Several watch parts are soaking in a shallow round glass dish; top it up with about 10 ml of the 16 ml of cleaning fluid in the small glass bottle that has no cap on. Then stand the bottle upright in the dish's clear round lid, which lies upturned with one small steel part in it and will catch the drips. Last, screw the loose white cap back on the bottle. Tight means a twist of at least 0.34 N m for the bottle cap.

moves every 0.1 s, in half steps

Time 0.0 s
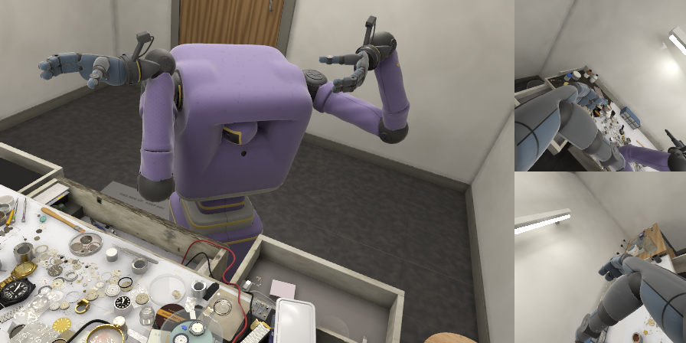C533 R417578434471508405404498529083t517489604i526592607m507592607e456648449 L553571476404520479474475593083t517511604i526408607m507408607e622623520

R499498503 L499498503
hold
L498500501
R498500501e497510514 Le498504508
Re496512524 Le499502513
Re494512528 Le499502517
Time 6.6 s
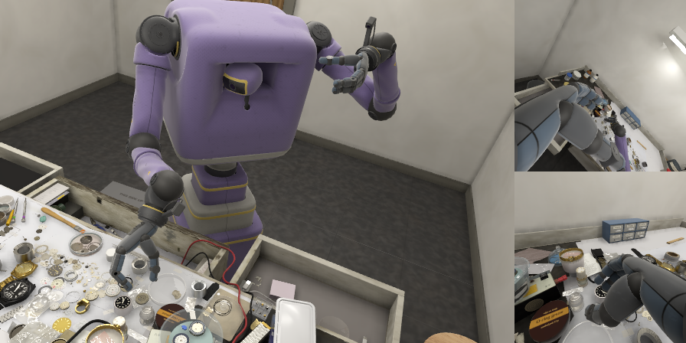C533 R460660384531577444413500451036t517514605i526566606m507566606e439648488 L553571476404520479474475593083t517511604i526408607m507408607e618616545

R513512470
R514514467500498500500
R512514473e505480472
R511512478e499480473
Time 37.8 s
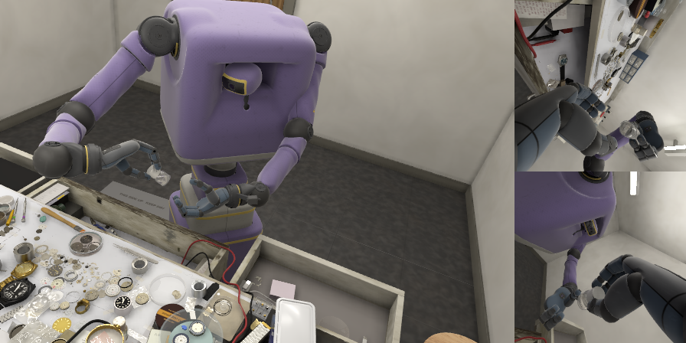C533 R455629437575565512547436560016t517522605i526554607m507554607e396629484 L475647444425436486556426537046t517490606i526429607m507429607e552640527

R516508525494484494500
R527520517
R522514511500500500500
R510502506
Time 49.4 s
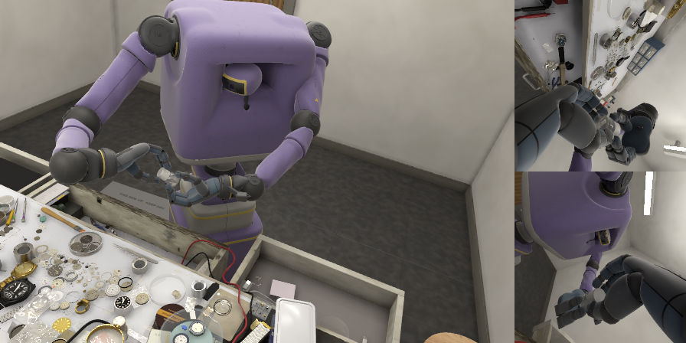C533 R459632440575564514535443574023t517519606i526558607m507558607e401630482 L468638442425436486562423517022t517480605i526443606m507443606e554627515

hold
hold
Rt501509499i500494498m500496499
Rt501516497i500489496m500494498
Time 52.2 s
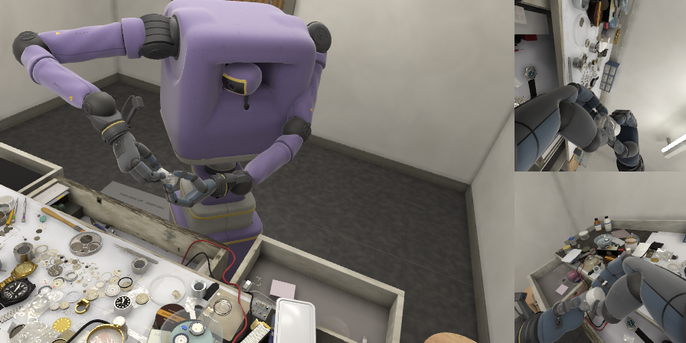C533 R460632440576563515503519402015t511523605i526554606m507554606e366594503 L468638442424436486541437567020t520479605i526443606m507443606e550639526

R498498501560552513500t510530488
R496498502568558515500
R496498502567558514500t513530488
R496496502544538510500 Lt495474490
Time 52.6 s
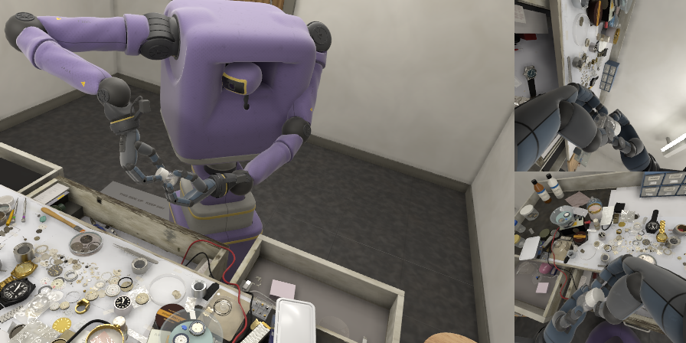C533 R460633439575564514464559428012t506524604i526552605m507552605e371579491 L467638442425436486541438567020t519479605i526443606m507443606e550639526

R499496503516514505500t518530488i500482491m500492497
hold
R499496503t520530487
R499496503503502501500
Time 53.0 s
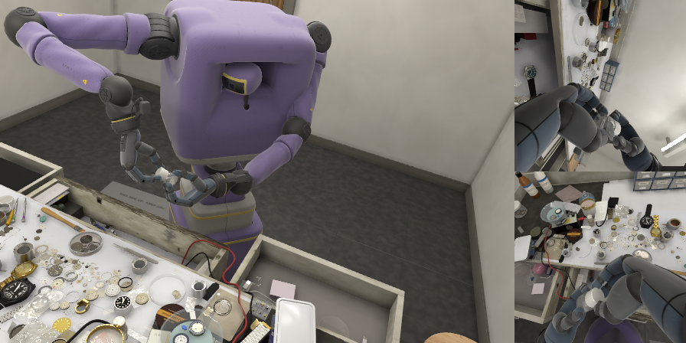C533 R459633440575564514461561431012t506525604i526552606m507552606e372575489 L467638442425436486541438566020t519479605i526443606m507443606e550639526

R499496503517514502500t521530487
R499496503531526506500
R499496503525522504500t522530486i500482490m500491496
Rt523530486 Lt493474490
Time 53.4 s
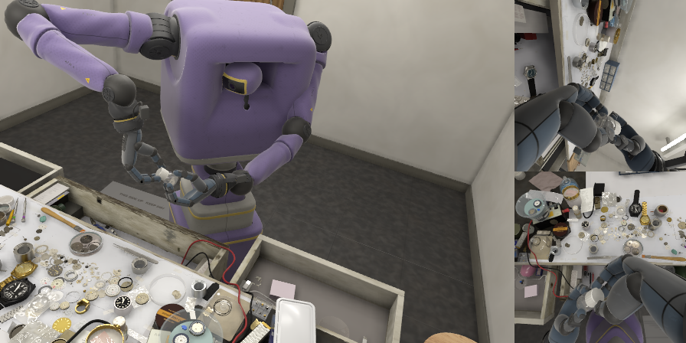C533 R460633440575564514451569446011t506525604i526552606m507552606e376569486 L467638442425436486541437566020t520479605i526443606m507443606e550639526

L504498503497498499500
L504498503
R499496503503502501500
R499496503513510502500e509490491
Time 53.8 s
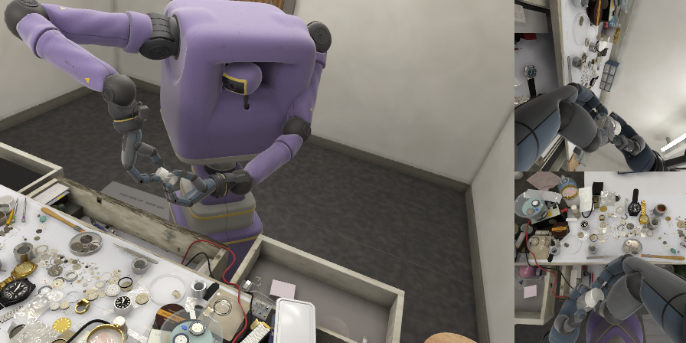C533 R459633440575564514450569448011t506525604i526552606m507552606e376569485 L467638442425436486541438566020t519479605i526443606m507443606e550639526

R499496503523518504500
R500494500517516502500
hold
hold
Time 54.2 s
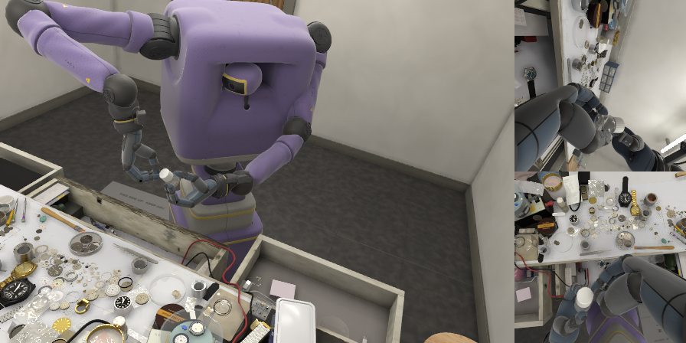C533 R459633440575564514445573460000t519541599i526545603m507545603e378567484 L468638441425436486540438567021t513479605i526443606m507443606e550639526

Rt501513495i500486494m500495499
R504494500497498499500t497489507i500507504m500503504
R504494500483486498500t498491506m500501503
R505496502467472493500t499493505m500499502 Lt502474491
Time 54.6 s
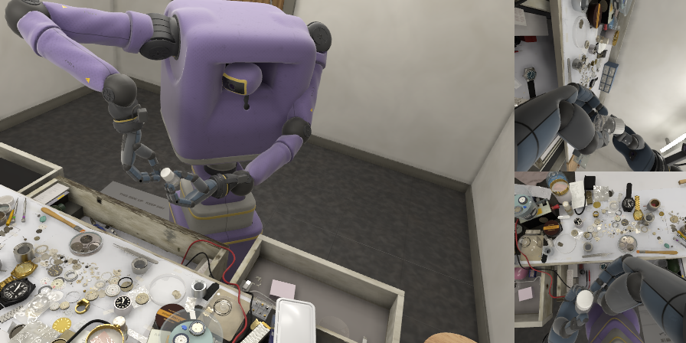C533 R459633439575565514449570450000t516538603i526549606m507549606e377567484 L468638442425436486540438567021t509479604i526443606m507443606e550639526

R504496503460464490500t500497503
R505496504460464490500m500495500 Lt506474491
R505496504474478494500t501501500i500494498m500496499
Rt503513494i500486493m500491496
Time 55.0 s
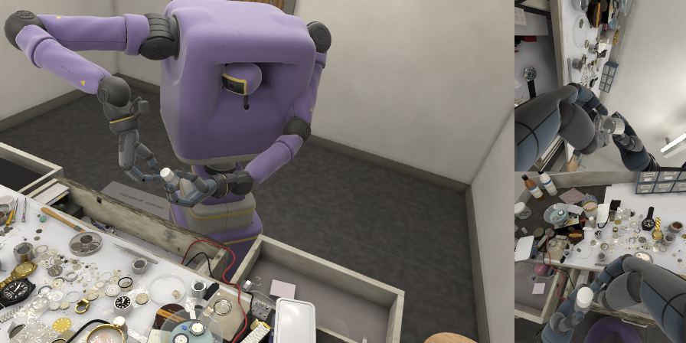C533 R459633439575565514463558427000t516538604i526548607m507548607e371578491 L468638442425436486540438567021t510479604i526443606m507443606e550639526

Rt505523487i500479488m500488494 Lt507473491
R499496503500500500500t505524486i500480488m500489494 L502498504500500500500
R492490502
R487482500t504519488i500483489m500491495
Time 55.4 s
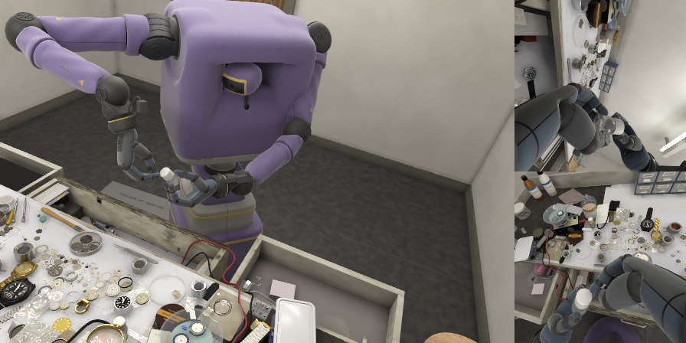C533 R457632439575565514463558428000t517542602i526545605m507545605e371579492 L468638442425435486540438567021t512480605i526443606m507443606e550639526

R482478501t502508495i500492494m500499498 Lt507476492i500517492m500508497
R479478500t500486502i500510500m500509500 Lt506481495i500513494m500506497
R481478499t500475503i500517501m500520501 Lt506481495m500506498
R484482500t500473504i500518502
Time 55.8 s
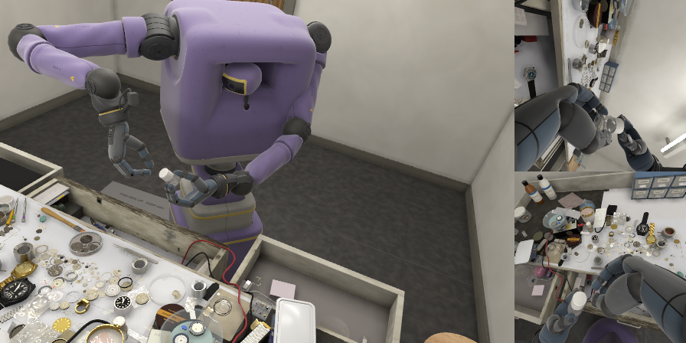C533 R453628438575565514463558427014t517528605i526557606m507557606e368587496 L468638442425436486540438567022t514480605i526443606m507443606e550639526

R489488501t500480502i500514501m500514501
R496494502
hold
Rt500499500
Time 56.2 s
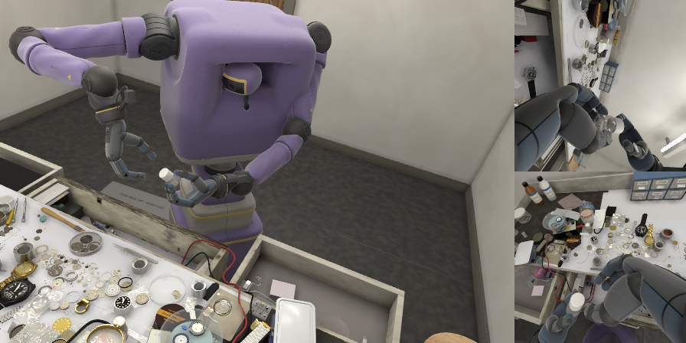C533 R452627438575565514463558427037t517513606i526567606m507567606e368589497 L468638442425436486540438567022t514480605i526443606m507443606e550639526

hold
hold
Re500504500 Lt506480495
Re502514499
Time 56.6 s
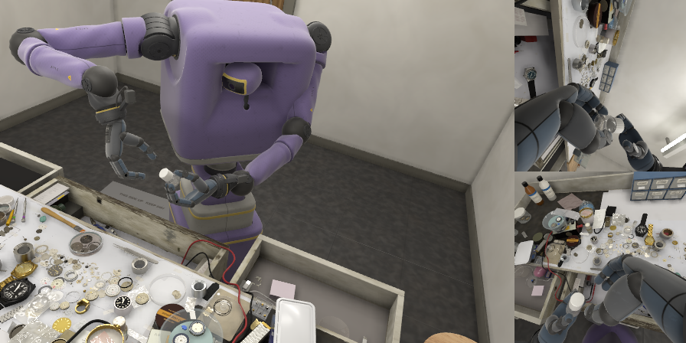C533 R452627438575565514463558427038t517513606i526567606m507567606e368590497 L468638442425436486540438567022t515480605i526443606m507443606e550639526

R502496504e504520498
Re504528500 L501496502
Re508532498
Re509540500
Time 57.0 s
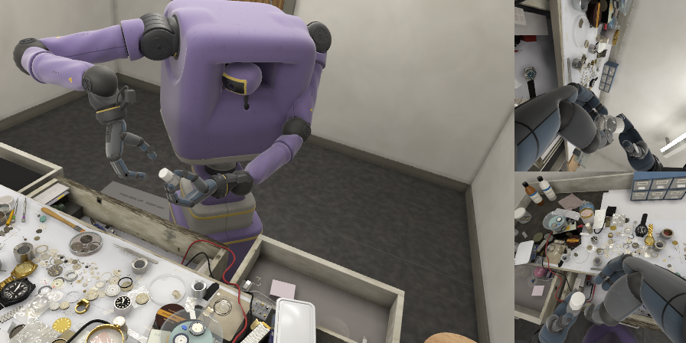C533 R452627438575565514463558427038t517513606i526567606m507567606e369596497 L468638442425436486540438567022t516480605i526443606m507443606e550639526

R502498504e513550500
Re515550499
R502498504500498500500
Re505512497
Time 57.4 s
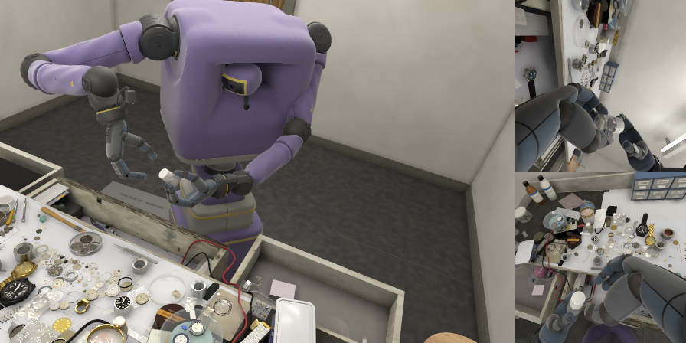C533 R452627438575565514464558427038t517513606i526567606m507567606e371605497 L468638442425436486540438567022t516480605i526443606m507443606e550639526

hold
hold
R511496499500488504500
R519498494500474509500
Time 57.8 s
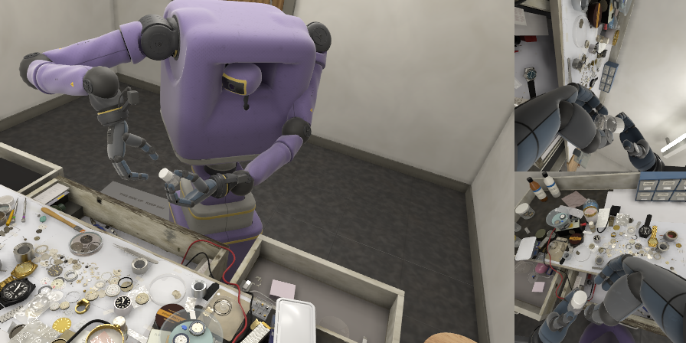C533 R453627438572566519467558425038t517513606i526567606m507567606e372604496 L468638442425436486540438567022t516480605i526443606m507443606e550639526

R523498492499470510500
R523498492499470510500
R524498494499470510500
R523500496499470510500
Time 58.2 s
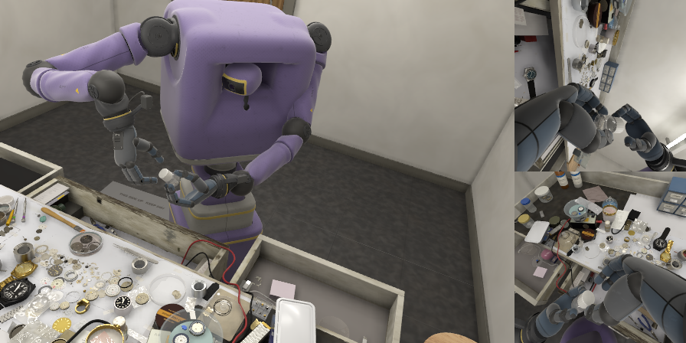C533 R458628436561572534481555419038t517513606i526567606m507567606e378606487 L468638442425436486540438567022t516480605i526443606m507443606e550639526

R522506502499480507500
R520510507
R515512510
R513510511
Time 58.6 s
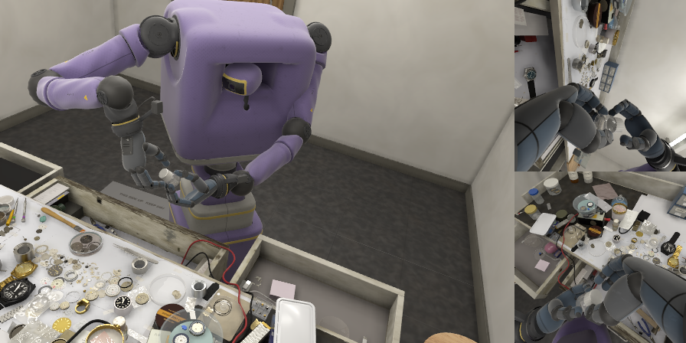C533 R461631437557573538484555418038t517513606i526567606m507567606e382609484 L468638442425436486540438567022t516480605i526443606m507443606e550639526

R509506509
hold
Lt506480494i500513495
hold
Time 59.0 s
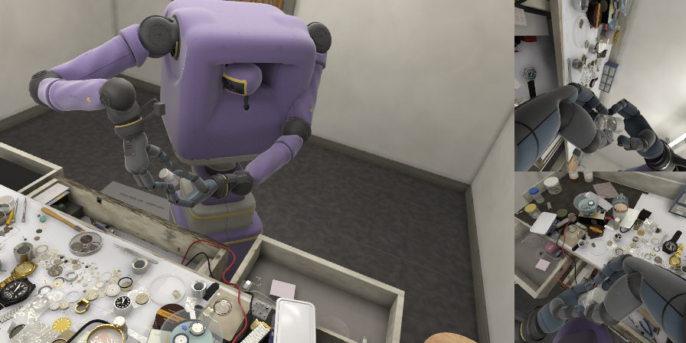C533 R462631437557573538484555418038t517513606i526567606m507567606e382610484 L468638442425436486540438567022t517480605i526443606m507443606e550639526

Rt500504500i500496500m500496500
R501498502t500509499i500495499m500497500
R502500504t500505500i500496500m500496500
Rt500505500i500495500m500495500
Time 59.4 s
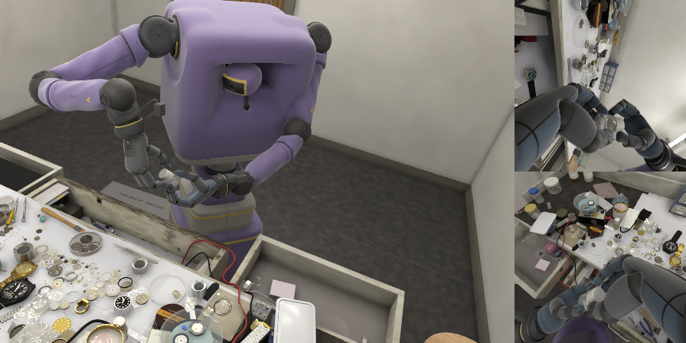C533 R462632437557573537484555418028t517519606i526563606m507563606e382610484 L468638442425436486540438567022t518480605i526443606m507443606e550639526

Rt500498500
Ri500495500m500495500
Rt500498500i500495500m500495500
Ri500495500m500495500
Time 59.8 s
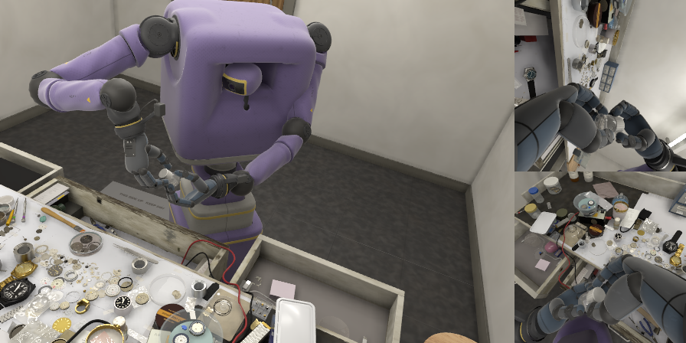C533 R462632437557573537484555418024t517517606i526557606m507557606e382610484 L468638442425436486540438567022t518480605i526443606m507443606e550639526

Ri500495500m500495500
Ri500495500m500495500
Ri500498500m500501500 Lt503480494
Rt501513497i500494497m500497498
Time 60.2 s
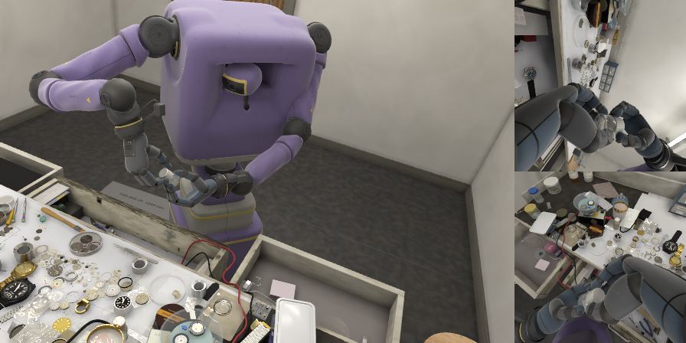C533 R462632437557573537484555418021t517517606i526554607m507554607e382610484 L468638442425436486541438567022t517480605i526443606m507443606e550639526

Rt502523494i500488494m500494497
Rt503530490i500482491m500490496
Rt502527491
Rt501522494i500485493m500491497
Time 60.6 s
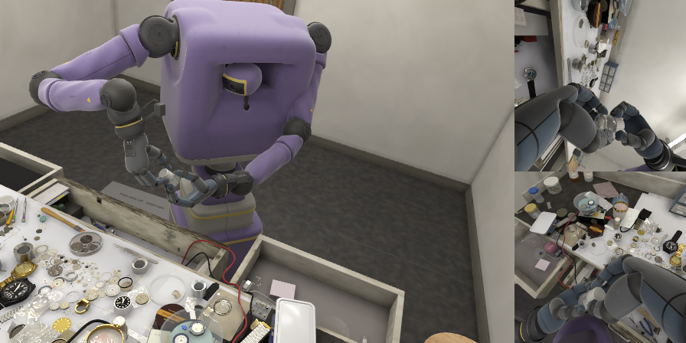C533 R462632437557573537484555418016t517521605i526553606m507553606e382610484 L468638442425436486540438567022t517480605i526443606m507443606e550639526

hold
Rt502522493
hold
Lt503485496i500511496m500505498
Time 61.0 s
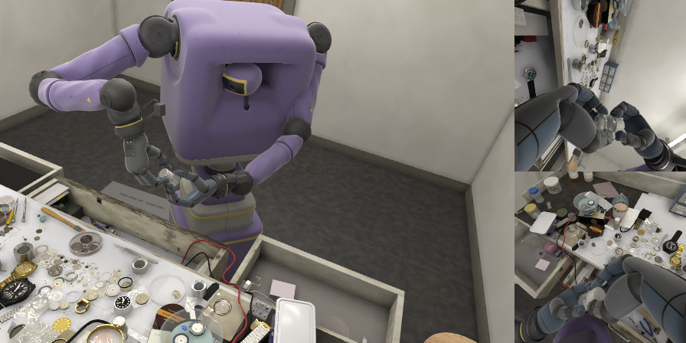C533 R462632437557573538484555418017t517521605i526553606m507553606e382610484 L468638442425436486540438567022t517480605i526443606m507443606e550639526

Lt501495499i500504499m500502499
Lt500501500i500499500m500499500
Lt500503500i500497500m500497500
Lt500504500i500495500m500495500
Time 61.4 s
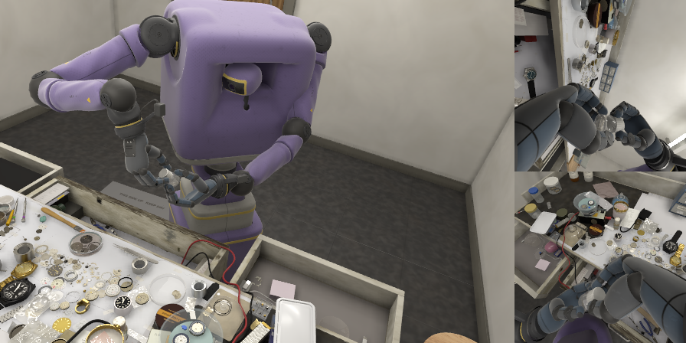C533 R462632437557573537484555418017t517521605i526553606m507553606e382610484 L468638442425436486540438567027t516483605i526440606m507440606e550639526

Lt501508500i500490500m500490500
Lt501506500i500491500m500492500
Lt500503500i500495500m500495500
hold
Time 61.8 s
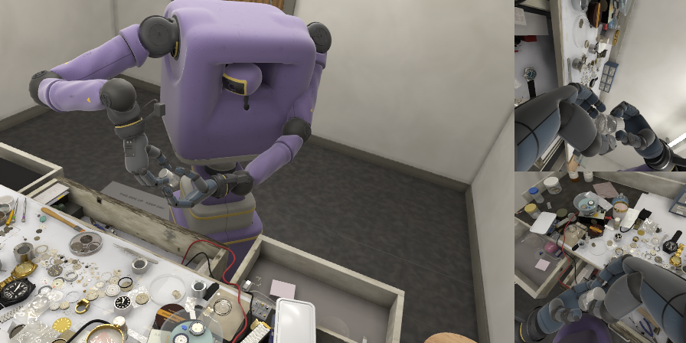C533 R462632437557573537484555418017t517521605i526553606m507553606e382610484 L468638442425436486540438567041t517489605i526432606m507432606e550639526

hold
R498496501 L505498504t500501500i500498500m500498500
R490484494 L517508507
R482472485498498501500 L533518510t500504500i500496500m500496500
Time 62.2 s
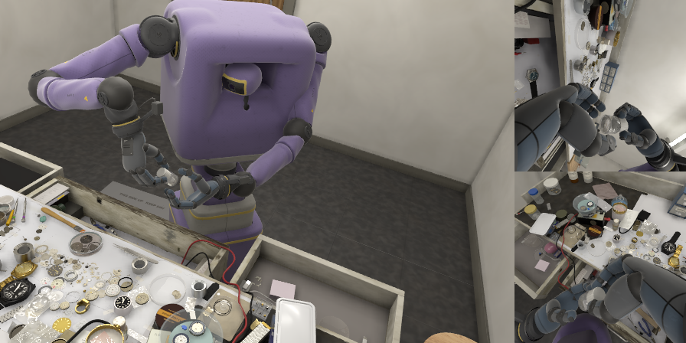C533 R461630436557573537484554418017t517521605i526553606m507553606e382610484 L471640442425436486540438567043t517489605i526430606m507430606e551640527

R489480472492494507500 L553512517e548510513
R503496460484488513500 L569500526t500505500i500495500m500495500e575510516
R516512450480484518500 L581488531e585512526
R520520448479482520500 L584478536t500504500i500496500m500496500e579516537
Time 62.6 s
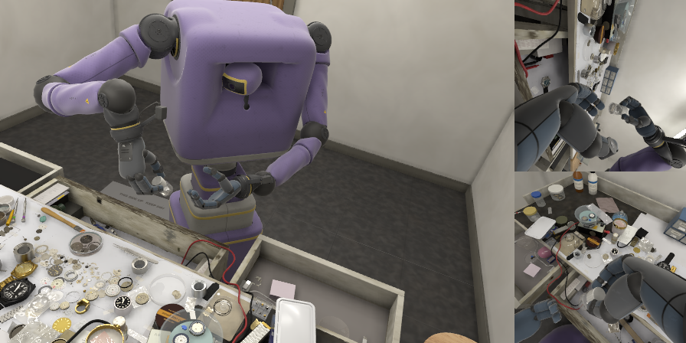C533 R461631426545583534487543411017t517521605i526553606m507553606e387611479 L486640448425436486540438567053t516494605i526425606m507425606e566643531

R520522448479482520500t502523493i500484493 L578476535e569514540
R521522447478484519500t502526490i500482491m500490496 L571478530t500503500i500497500m500497500e557508537
R521524447477484520500t503529489i500480490m500489496 L556482524
R521524447477482520500t503531488i500479489m500488495 L543486520
